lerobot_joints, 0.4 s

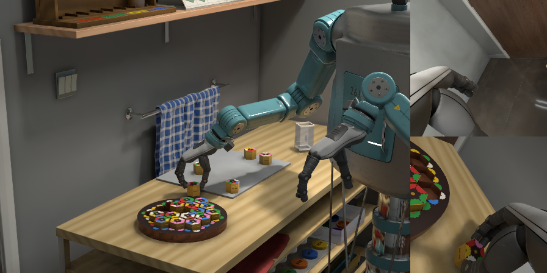R joints -11 38 1 109 7 -63 52, 388 -435 41, 2 -1 -100, 84 -55 2, 33, tips 15 23 124, 22 70 125, 4 71 125. L joints 31 39 -26 139 29 -107 46, 413 216 258, 0 0 -100, -100 0 0, 96, tips 15 12 123, 21 -106 124, 4 -106 125. Torso joints 349. Base. Camera 1230 1255 767, -44 -85 -29, -89 46 0
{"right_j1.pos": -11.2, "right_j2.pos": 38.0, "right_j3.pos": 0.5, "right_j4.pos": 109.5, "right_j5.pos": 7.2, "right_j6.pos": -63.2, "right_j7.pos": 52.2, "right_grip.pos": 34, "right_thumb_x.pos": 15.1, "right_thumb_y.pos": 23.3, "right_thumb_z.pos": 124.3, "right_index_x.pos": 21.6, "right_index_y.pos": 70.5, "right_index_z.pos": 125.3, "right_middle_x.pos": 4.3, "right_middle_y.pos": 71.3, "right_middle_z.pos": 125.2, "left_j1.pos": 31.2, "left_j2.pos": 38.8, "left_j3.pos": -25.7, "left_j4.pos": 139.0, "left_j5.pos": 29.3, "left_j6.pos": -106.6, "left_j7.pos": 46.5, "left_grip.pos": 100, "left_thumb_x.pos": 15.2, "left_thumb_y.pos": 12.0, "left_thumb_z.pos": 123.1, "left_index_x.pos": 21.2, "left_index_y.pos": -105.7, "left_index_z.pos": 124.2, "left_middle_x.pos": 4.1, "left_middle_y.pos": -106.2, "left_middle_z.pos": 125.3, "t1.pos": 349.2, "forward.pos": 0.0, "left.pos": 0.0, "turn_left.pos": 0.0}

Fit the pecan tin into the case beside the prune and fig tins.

{"right_j1.pos": -6.7, "right_j2.pos": 39.4, "right_j3.pos": 1.3, "right_j4.pos": 119.0, "right_j5.pos": 8.3, "right_j6.pos": -78.9, "right_j7.pos": 55.5, "right_grip.pos": 18, "right_thumb_x.pos": 16.1, "right_thumb_y.pos": 35.7, "right_thumb_z.pos": 121.6, "right_index_x.pos": 20.5, "right_index_y.pos": 61.7, "right_index_z.pos": 123.5, "right_middle_x.pos": 4.3, "right_middle_y.pos": 66.5, "right_middle_z.pos": 124.1, "left_j1.pos": 31.4, "left_j2.pos": 38.8, "left_j3.pos": -25.6, "left_j4.pos": 139.0, "left_j5.pos": 29.5, "left_j6.pos": -106.9, "left_j7.pos": 46.5, "left_grip.pos": 100, "left_thumb_x.pos": 15.2, "left_thumb_y.pos": 12.0, "left_thumb_z.pos": 123.1, "left_index_x.pos": 21.2, "left_index_y.pos": -105.7, "left_index_z.pos": 124.2, "left_middle_x.pos": 4.1, "left_middle_y.pos": -106.2, "left_middle_z.pos": 125.3, "t1.pos": 347.7, "forward.pos": 0.1, "left.pos": -0.1, "turn_left.pos": 0.0}
